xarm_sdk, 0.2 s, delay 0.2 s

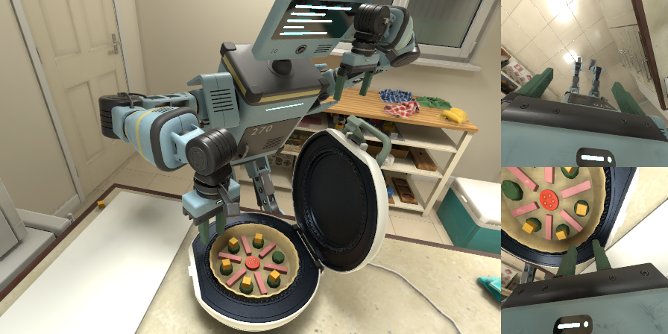R 505 -449 111, 1 0 -100, 20 -98 0, 30. L 351 100 311, 0 0 -100, 0 -100 0, 110. Base. Camera 896 -635 571, -69 48 -55, 53 84 7
right.set_servo_cartesian([505.4, -448.8, 111.0, 179.8, -0.8, 11.4])
right.set_gripper_position(233)
left.set_servo_cartesian([351.5, 100.3, 310.8, 180.0, 0.0, 0.0])
left.set_gripper_position(850)
base.move(0.0, 0.0, 0.0)

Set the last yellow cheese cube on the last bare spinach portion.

right.set_servo_cartesian([417.3, -498.7, 110.4, 179.7, -0.6, 8.0])
left.set_servo_cartesian([351.6, 100.3, 310.9, 180.0, -0.1, 0.0])
base.move(0.0, -0.1, 0.0)
